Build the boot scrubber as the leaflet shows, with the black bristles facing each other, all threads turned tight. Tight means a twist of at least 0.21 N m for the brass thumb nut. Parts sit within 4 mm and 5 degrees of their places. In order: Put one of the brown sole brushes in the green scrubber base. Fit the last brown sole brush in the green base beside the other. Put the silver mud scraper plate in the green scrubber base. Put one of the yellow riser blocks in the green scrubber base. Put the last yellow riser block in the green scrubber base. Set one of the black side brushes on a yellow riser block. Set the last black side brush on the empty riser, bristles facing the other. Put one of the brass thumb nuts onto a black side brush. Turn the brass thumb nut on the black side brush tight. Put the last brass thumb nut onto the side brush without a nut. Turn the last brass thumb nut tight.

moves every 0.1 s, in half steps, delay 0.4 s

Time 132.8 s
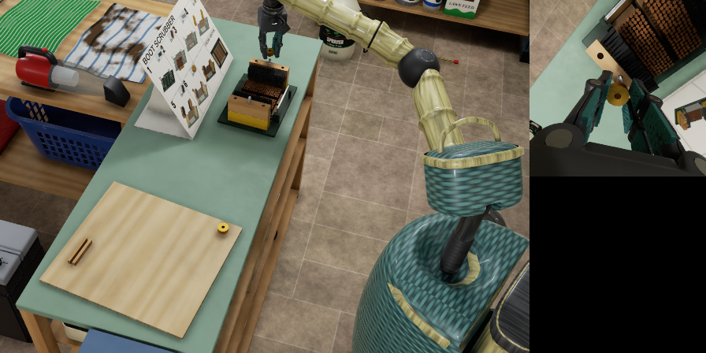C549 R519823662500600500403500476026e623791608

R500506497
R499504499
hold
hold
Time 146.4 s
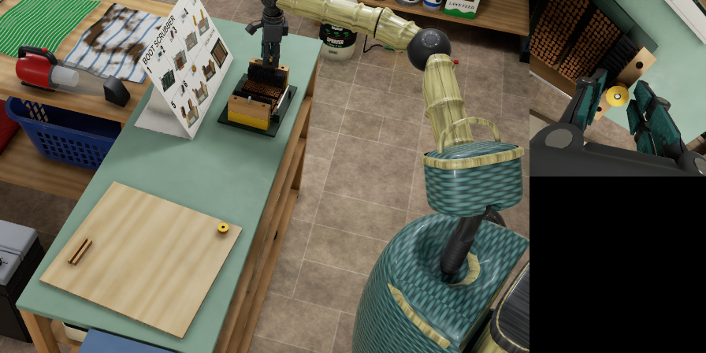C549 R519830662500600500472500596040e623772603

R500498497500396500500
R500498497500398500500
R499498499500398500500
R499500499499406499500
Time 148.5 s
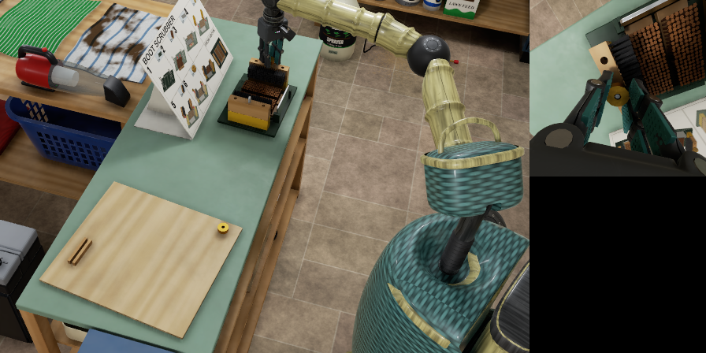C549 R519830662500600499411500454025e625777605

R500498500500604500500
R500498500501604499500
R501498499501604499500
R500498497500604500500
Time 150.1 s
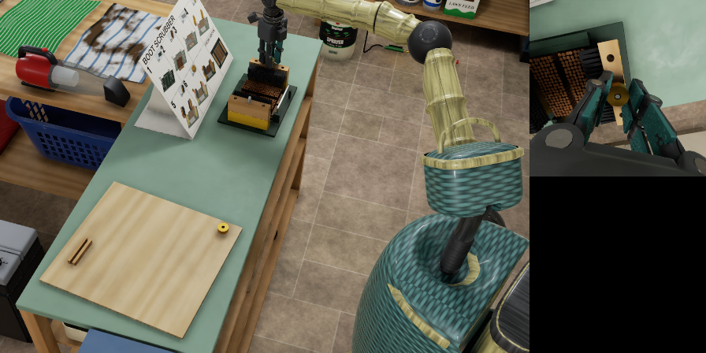C549 R519830662500600500584500555025e620760598

R500498497500600500500
R500498497500606500500
R500498497500608500500
R500498497500610500500
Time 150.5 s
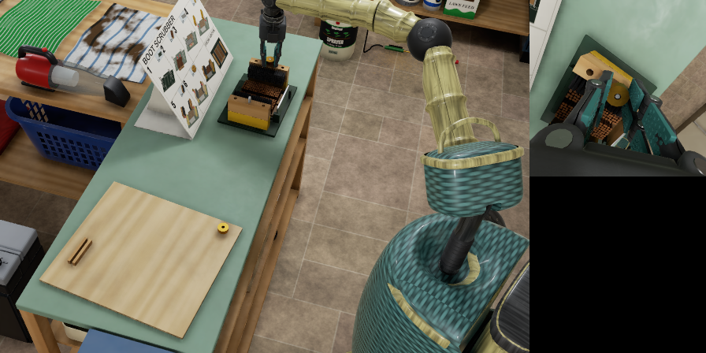C549 R519830662500600500600500493025e619758596

R500498497500610500500
R500498497500606500500
R500498497500592500500
R500498497499572499515
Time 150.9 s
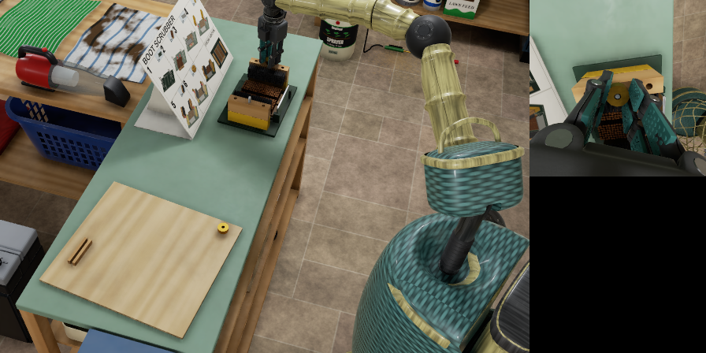C549 R519830662500600500566500425025e617754594

R500498500499540499500
R500498500
hold
R500500497500490500500
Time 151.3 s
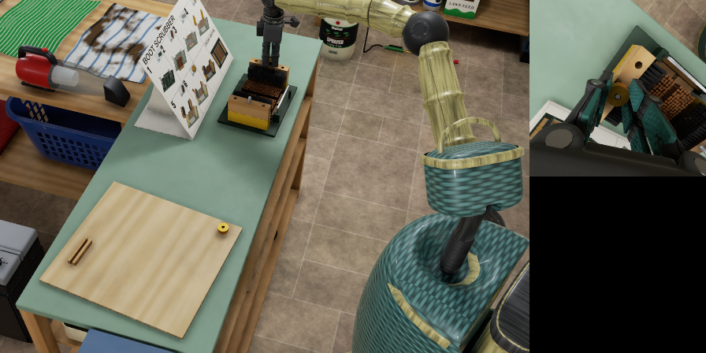C549 R519830662500600500488500401025e612748589

R499498499500462500500
R500498500500430500500
R500500500500408500500
R500502497500396500500
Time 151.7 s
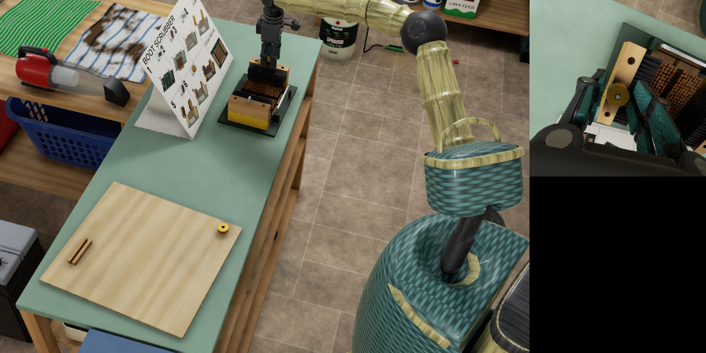C549 R519830662500600499478499402040e612748589

R500500497500392500500
R499498499500392500500
R500498500500390500500
R500500500500390500500
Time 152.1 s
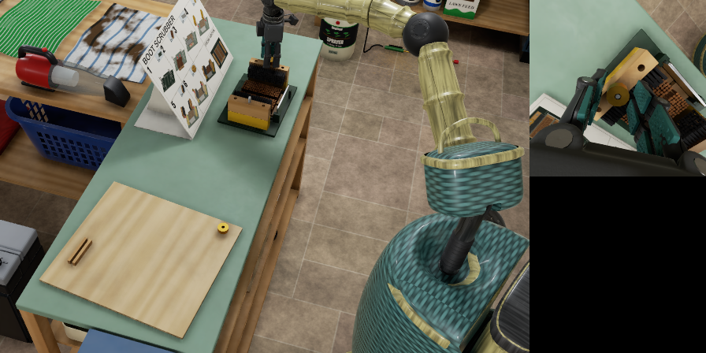C549 R519830662501600499533499406040e615753593

R500500497500394500500
R500500497499396501500
R499498499499396501500
R500498500500398500500e504512507
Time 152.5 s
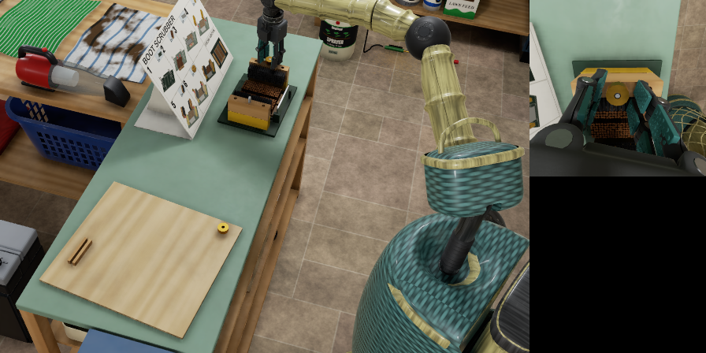C549 R519830662501600500587499451040e618757595

R499500499500396500500
R499498499500396500500
R500500500500396500500
R500500500500396500500
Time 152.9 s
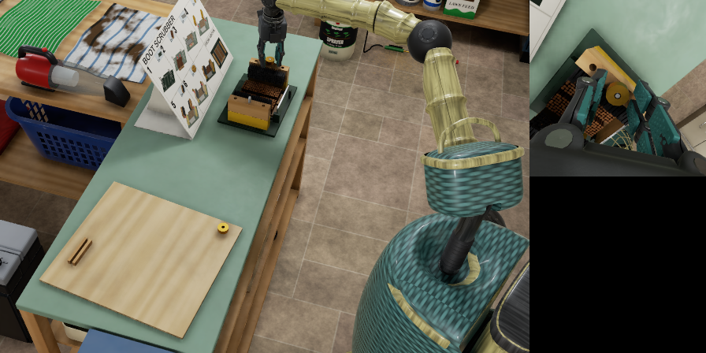C549 R519830662500600499596500527040e620761598

R500500497500396500500
R500498497500396500500
R500498497500396500500
R499500499500398500500
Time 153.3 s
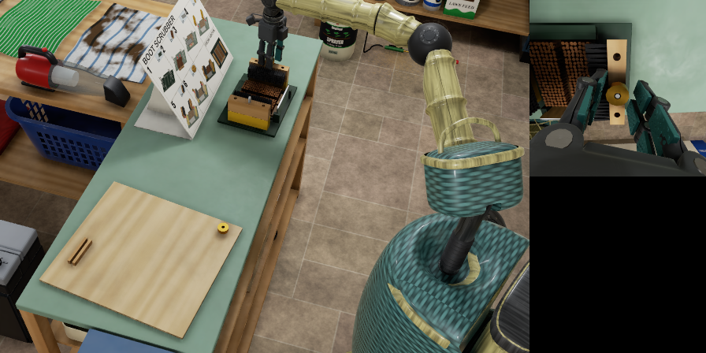C549 R519830662500600500549500587040e622765600

R499500499500396500500
R499498499500396500500
R500498497499396499500
R500500500499396499500
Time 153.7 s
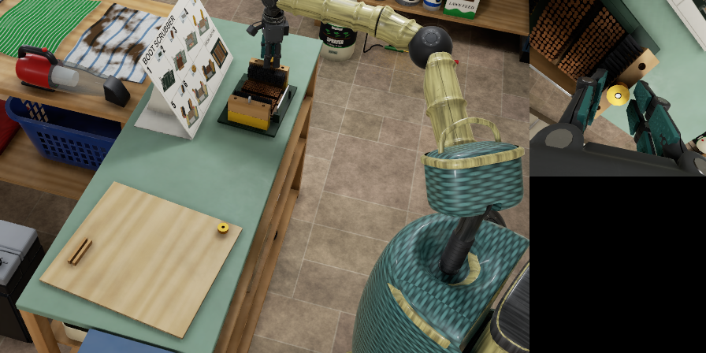C549 R519830662500600500464500593040e623769602

R500500500500398500500
R499498499500396500500
R500498497500400500500
R499500499500410500500
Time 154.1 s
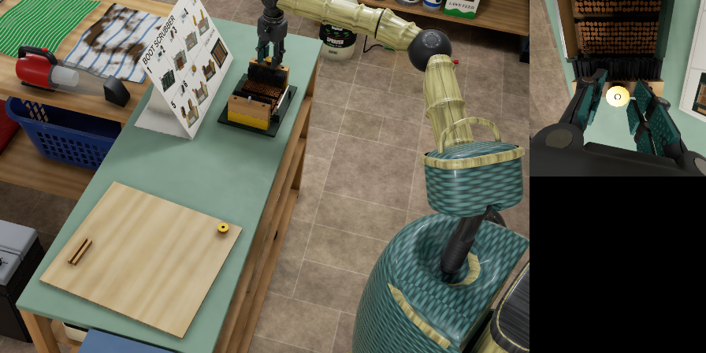C549 R519830662500600499413501550040e624772603

R499498499500432500500
R499498499500464500500
hold
hold
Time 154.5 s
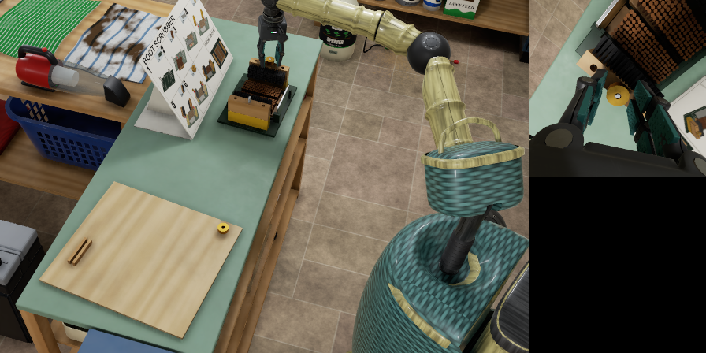C549 R519830662500600499405500468040e624775604

R501500499500500500460
hold
hold
R499498499
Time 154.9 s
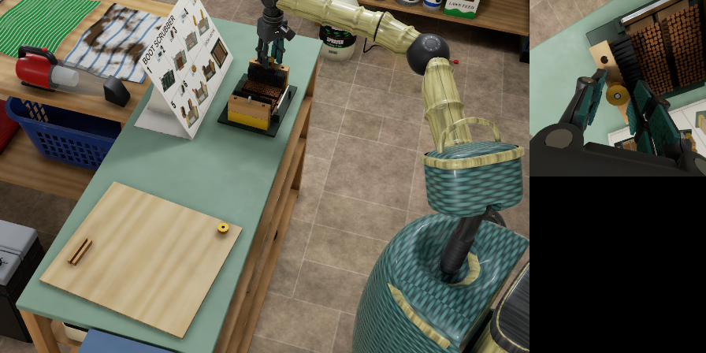C549 R519830662500600499415500447040e624776604

R499498499500502500500
R499498499500526500500
R499498499501558499500
R499498499501582499500
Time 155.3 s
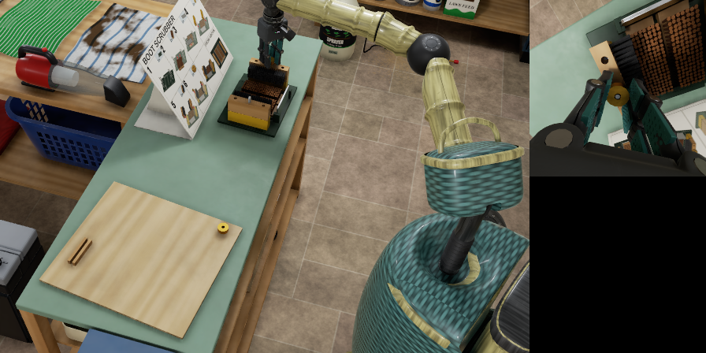C549 R519830662500600499416500446025e624776605

R499498499501596499500
R499498499501602499500
R500498497501604499500
R500498497501604499500
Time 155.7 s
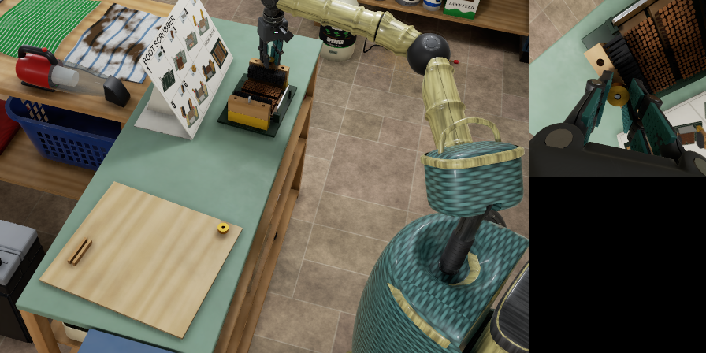C549 R519830662500600499406500465025e624775604

R500498497501604499500
R499498499500602500500
R500498497500604500500
R500498497501606499500
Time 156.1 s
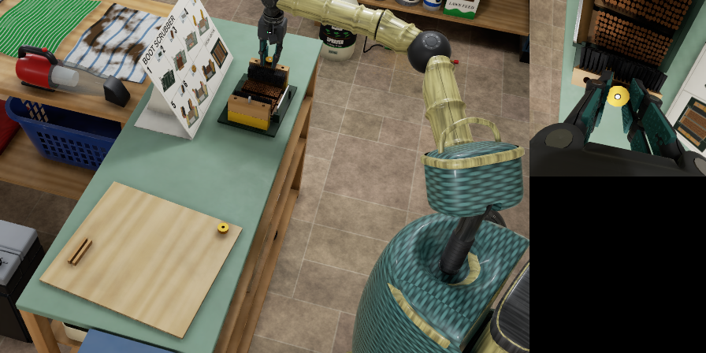C549 R519830662500600499412500547025e624772603

R500498497501604499500
R500498497500604500500
R500498497500604500500e493476490
R500498497500604500500
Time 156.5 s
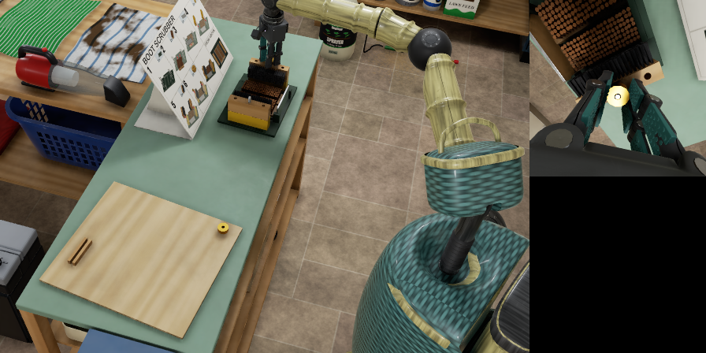C549 R519830662500600499470501596025e623769602

R500498497500604500500
R500498497501604499500
R500498497501604499500
R500498497500604500500
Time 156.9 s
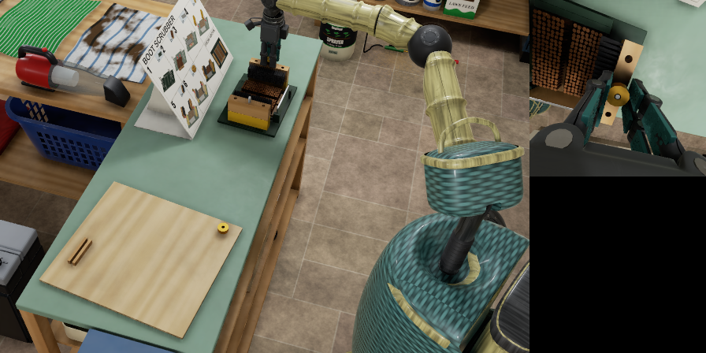C549 R519830662500600499537501593025e622766600

R500498497501604499500
R500498497501604499500
R500498497500608500500
R500498497500608500500
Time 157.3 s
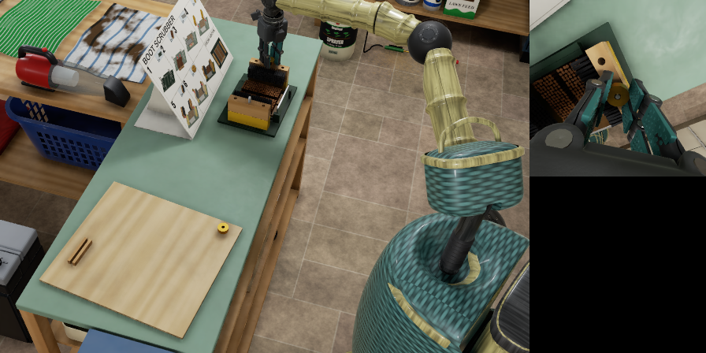C549 R519830662500600499595500530025e620761598

R500498497500608500500
R500498497500610500500
R500498497500610500500e480472481
R500498497501608499500
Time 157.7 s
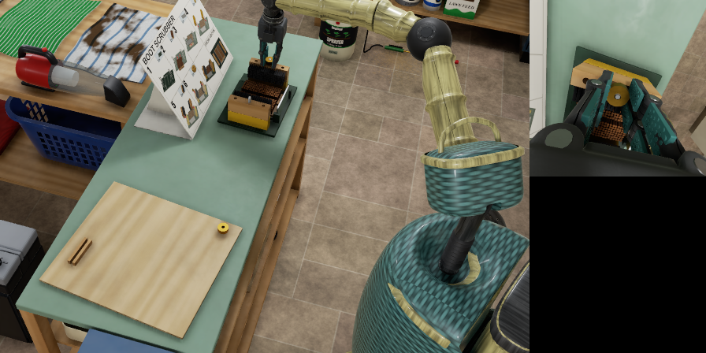C549 R519830662500600500588500453025e618756595

R500498497501596499500
R500498497500582500515
R501498499500550500500
hold
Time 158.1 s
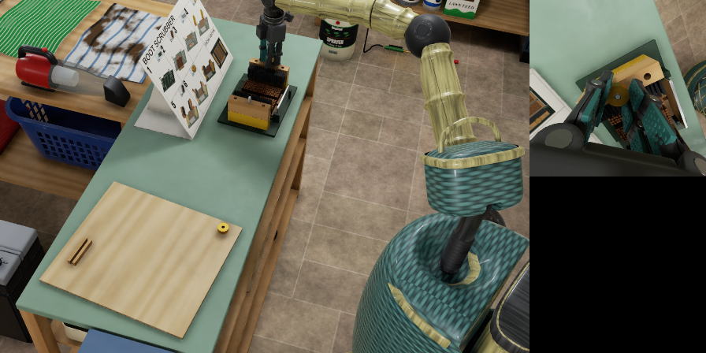C549 R519830662500600500526500404025e614751591

R500498500
R500498500501496499500
R499498499500470500500
R499498499500440500500
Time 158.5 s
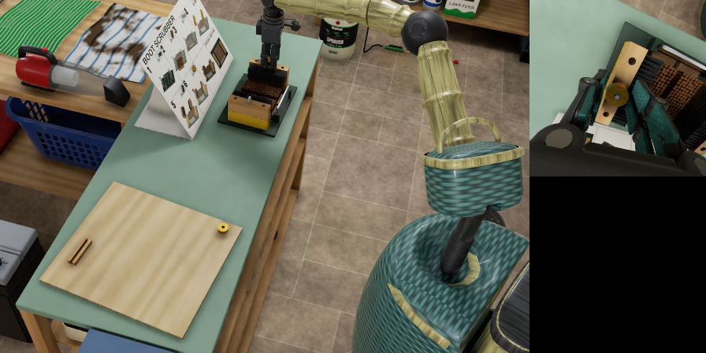C549 R519830662500600499478499403040e612748589

R500500500500416500500
R500502500500400500500
R500500497500392500500
R500498497500390500500
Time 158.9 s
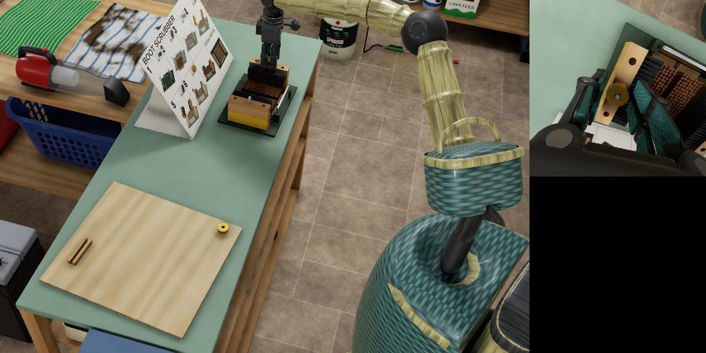C549 R519830662500600500493500400040e614750591

R499498499500390500500
R500500500500392500500
R499500499500392500500
R500500497500396500500
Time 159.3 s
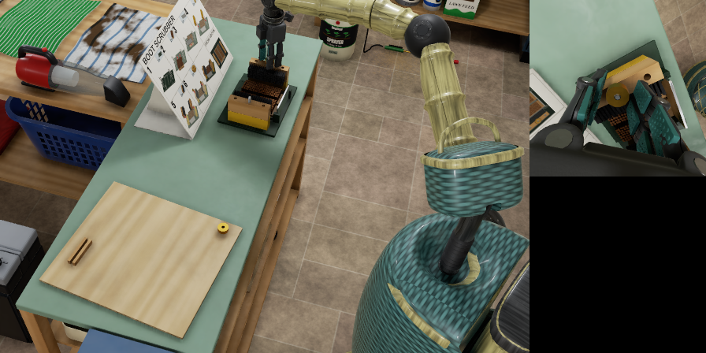C549 R519830662500600500563500422040e617755594

R499500499500396500500
R500498500500396500500
R501500499499396499500
R500500497500398500500
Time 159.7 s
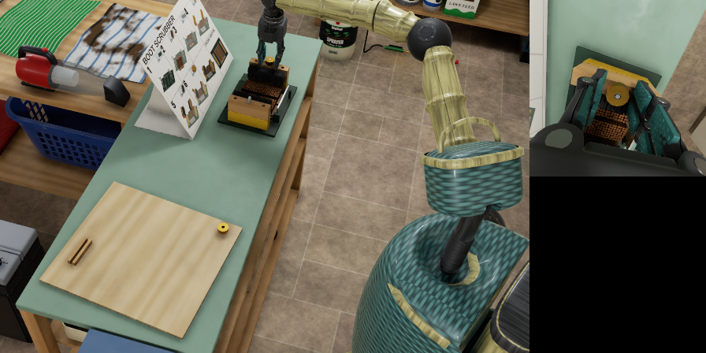C549 R519830662500600500600500492040e620760598

R499498499500396500500
R499498499500396500500
R499500499500396500500
R499500499500396500500
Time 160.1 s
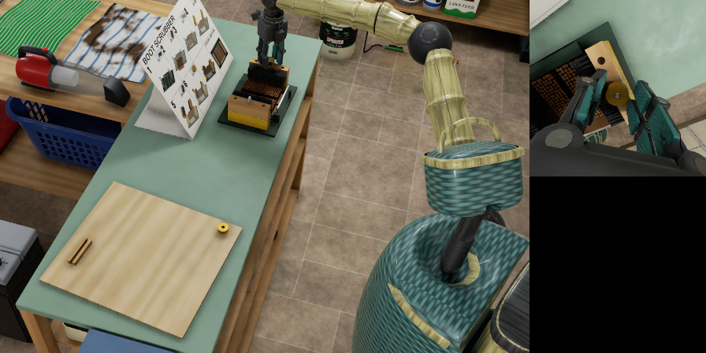C549 R519830662500600499582500557040e621764599

R501498499500396500500
R500498497500396500500
R499498499500396500500
R499500499499398499500
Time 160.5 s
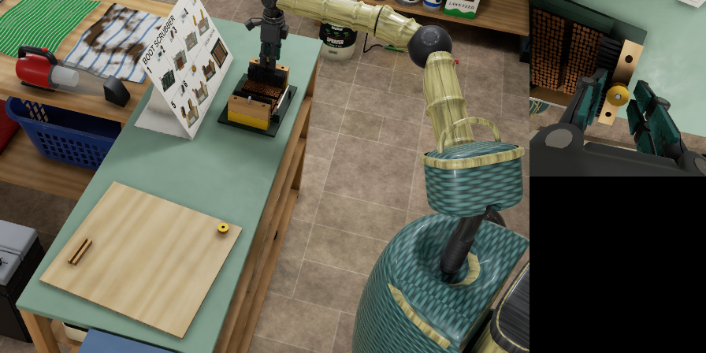C549 R519830662500600500509500600040e623768602

R500500500499398499500
R500500500500396500500
R500498497500394500500
R500500497500394500500
